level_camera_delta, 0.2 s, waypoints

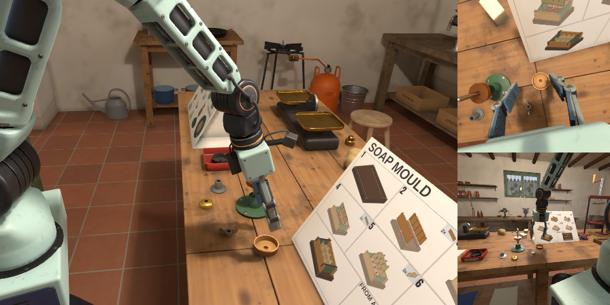R 98 476 620, 29 96 6, 20 0 -98, 79. Camera 577, 1 47 88, 100 -3 0

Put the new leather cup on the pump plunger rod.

R504531487500499500500
